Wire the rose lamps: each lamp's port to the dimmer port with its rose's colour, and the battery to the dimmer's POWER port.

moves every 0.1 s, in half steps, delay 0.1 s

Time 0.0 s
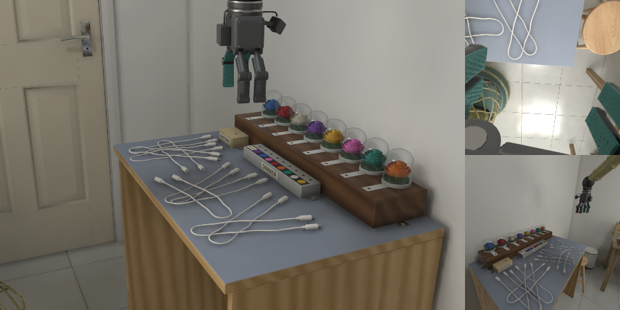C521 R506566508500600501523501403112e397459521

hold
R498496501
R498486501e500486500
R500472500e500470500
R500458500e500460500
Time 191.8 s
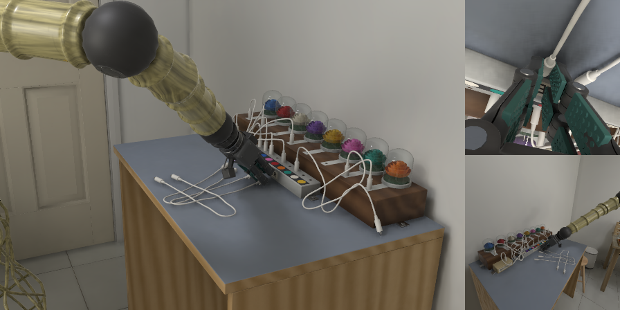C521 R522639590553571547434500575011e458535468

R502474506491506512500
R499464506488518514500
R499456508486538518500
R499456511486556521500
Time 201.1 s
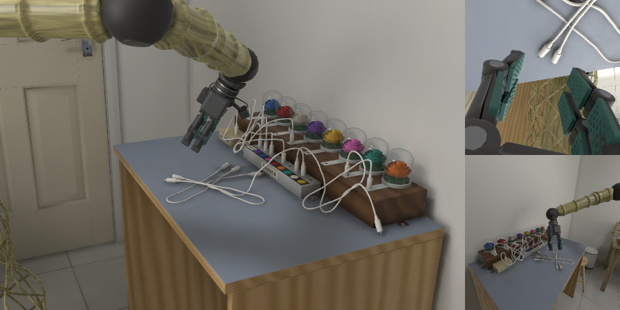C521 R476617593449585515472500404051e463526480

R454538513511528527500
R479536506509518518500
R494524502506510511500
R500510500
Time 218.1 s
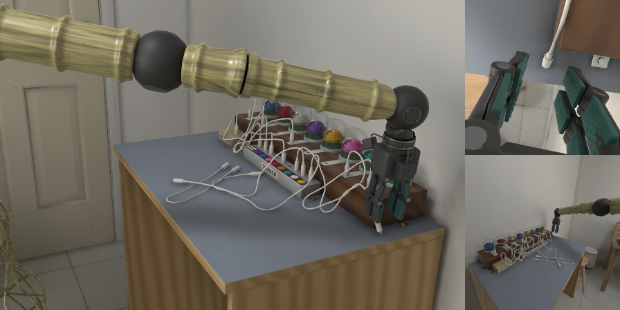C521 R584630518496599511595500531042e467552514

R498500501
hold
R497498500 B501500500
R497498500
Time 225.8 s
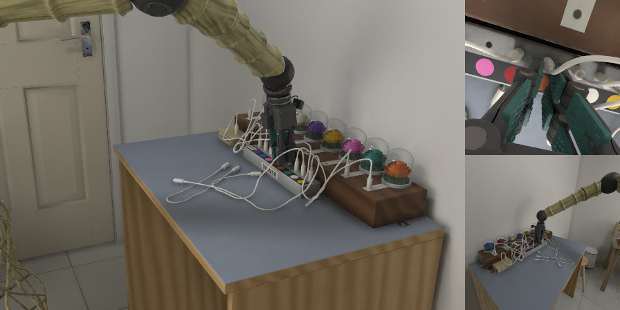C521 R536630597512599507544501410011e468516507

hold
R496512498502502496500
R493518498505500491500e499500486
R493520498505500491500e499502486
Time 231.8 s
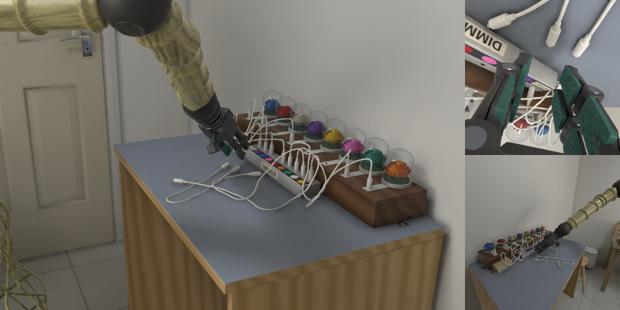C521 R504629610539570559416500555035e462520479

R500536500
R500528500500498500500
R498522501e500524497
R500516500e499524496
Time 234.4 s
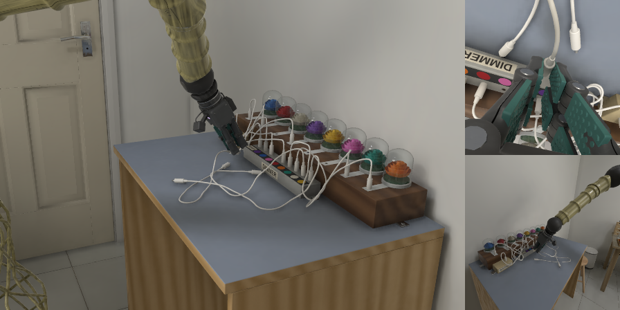C521 R504627613544587522457499590011e465506503

R505462509494576522500e502488557
R507464505497576522500e500492546
R511466501500574523500e500500533
R514468499504574522500e502506522
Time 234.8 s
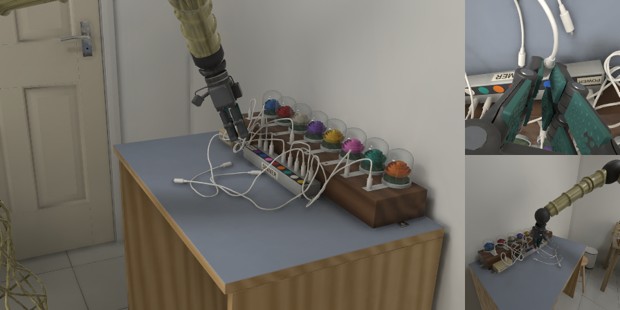C521 R506619614534594496513499599011e466503515

R519470492506576521500e503512508
R523474487509576518500e503514495
R526484482512574516500e504518482
R531492478515574516500e503520475
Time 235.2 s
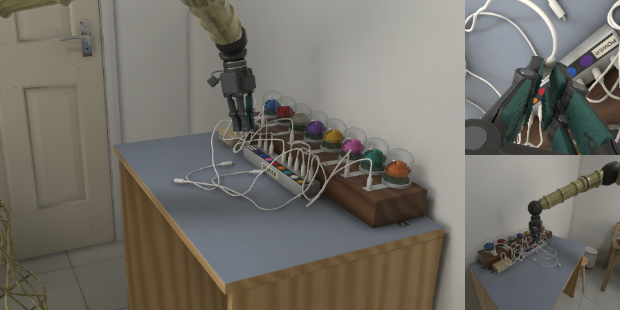C521 R509613613516598488559500581011e466505517

R532502483518574514500e503524472
R533506487519574511500e503526472
R531512491521574507500e503524468
R528516493521574504500e501522466
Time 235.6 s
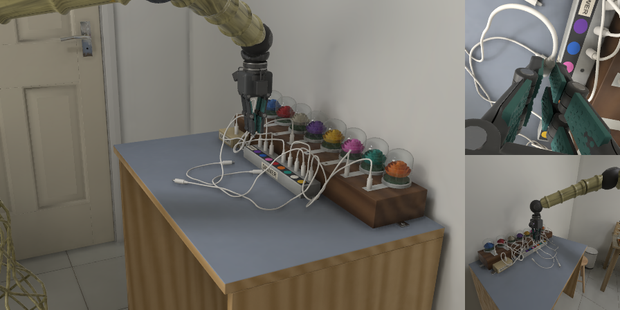C521 R516613609501600497593501536011e467510511

R524518499520572500500e499514470
R522518503520572497500e498508471
R519520505521574494500e497502474
R517522505521574491500
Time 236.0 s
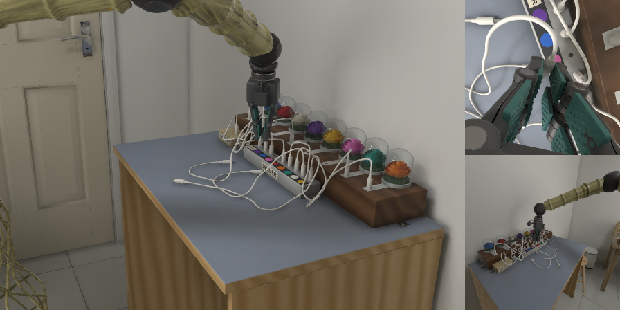C521 R523617609504599513596500474011e467514505

R513522507520574490500
R513520510519572488500e491432540
R511516511515566486500e487414568
R509512511510560487500e481412593
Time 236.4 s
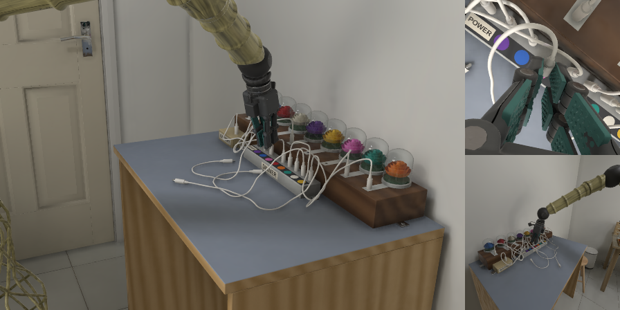C521 R526623610521595521569501427011e466507507

R503510508505546491500e480424597
R505504503502530493500e483450572
R503502500502516496500
hold
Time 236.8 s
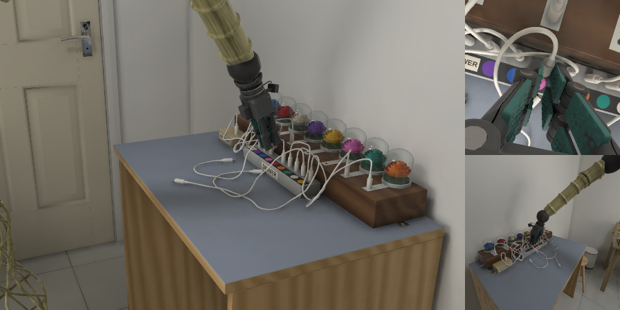C521 R527625612533593517544501410011e462491524

hold
hold
hold
hold
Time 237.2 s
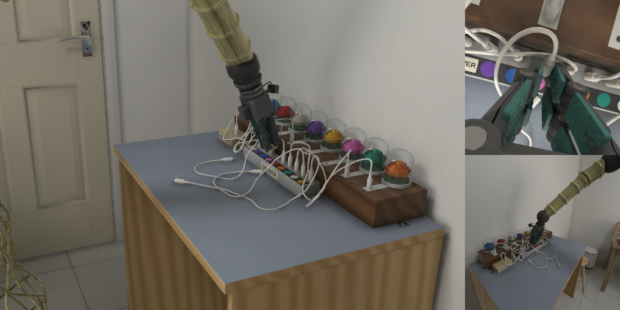C521 R527625611534593517543501410011e462491525

R498500501
hold
hold
hold
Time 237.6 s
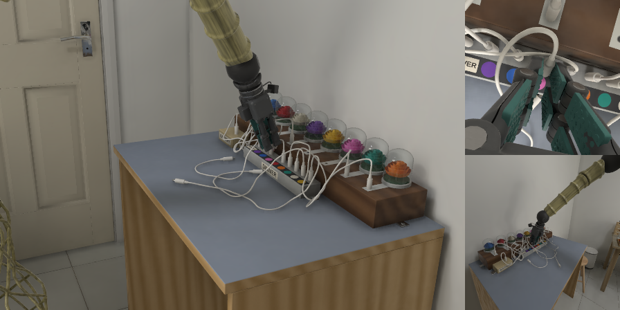C521 R527625612534593517543501410011e462491526

hold
hold
hold
hold
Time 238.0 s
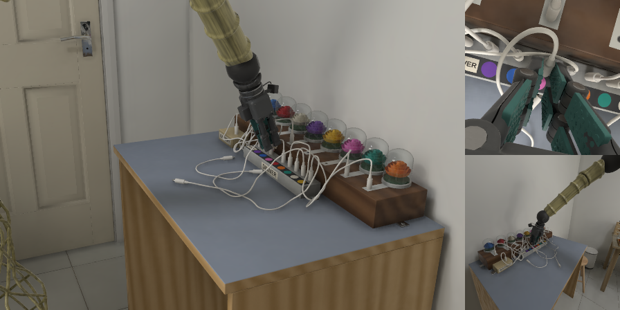C521 R527625612533593517543501410011e462491526

hold
hold
hold
hold
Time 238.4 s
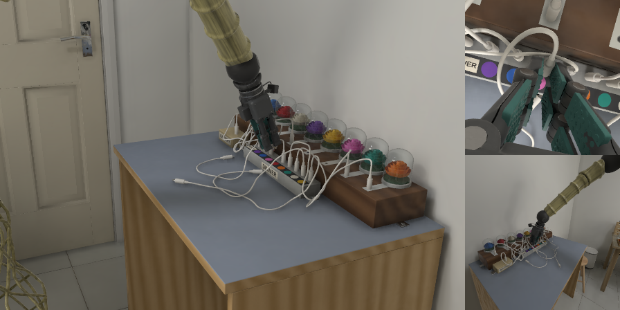C521 R527625612534593517543501410011e462491526

hold
hold
hold
hold
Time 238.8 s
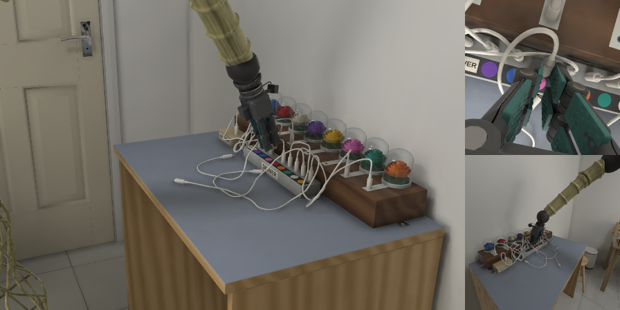C521 R527625612533593517543501410011e462491526

hold
hold
hold
hold
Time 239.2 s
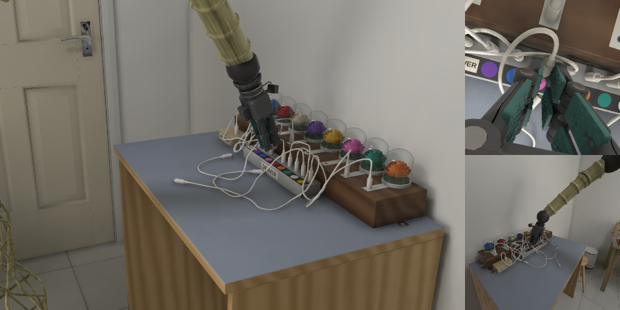C521 R527625612533593517543501410011e462491526

hold
hold
hold
hold
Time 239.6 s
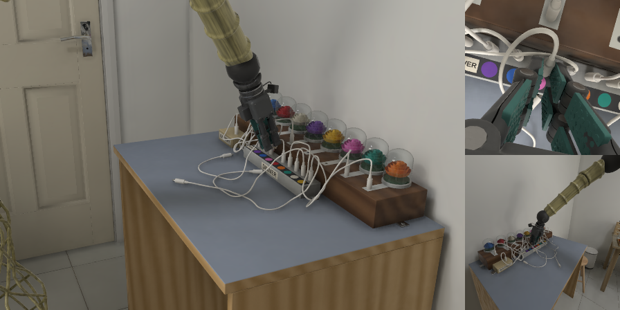C521 R527625612534593517543501410011e462491526

hold
hold
hold
hold
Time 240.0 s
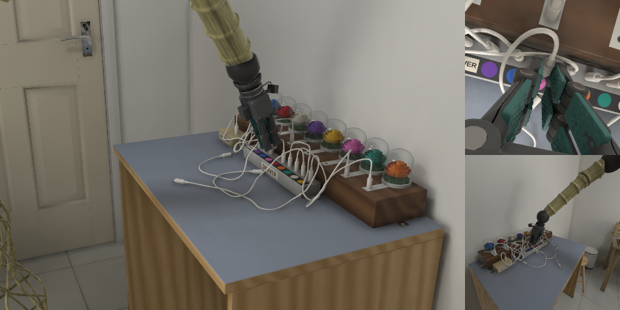C521 R527625612534593517543501410011e462491526

hold
R507516505
R512530509498500501500
R516528510
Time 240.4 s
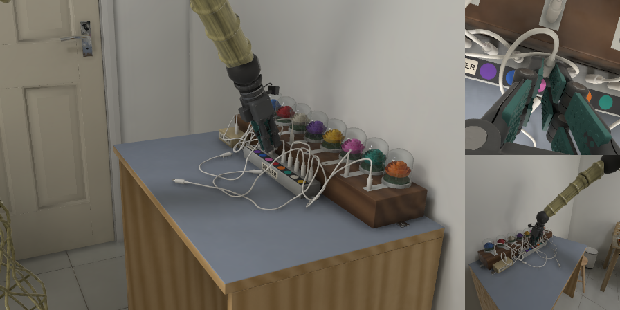C521 R528627612533593517543501410011e462492526

R519516511
R512514506
R502518503
R500514503
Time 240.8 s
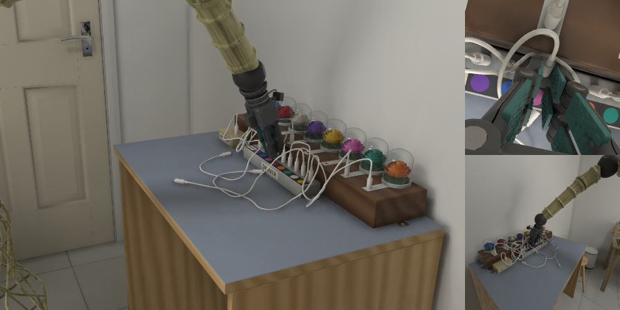C521 R531631613533593516543501410011e464497529

R500510503
R497506500495500509500
R492502496491500517500
R488500494488500524500e512538480
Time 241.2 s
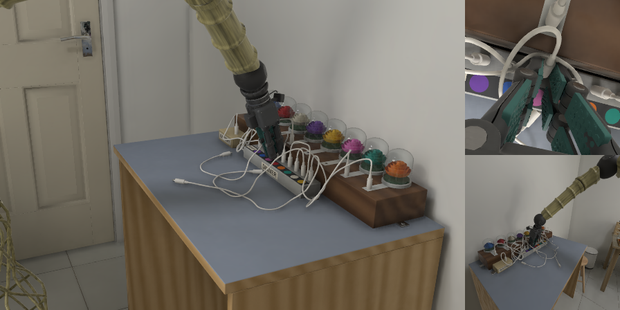C521 R531631614530594514543500410011e464498529

R485500494488500527500e512540486
R486502495490500523500e509536493
R489504496492498519500e506526498
R490506497e504518499
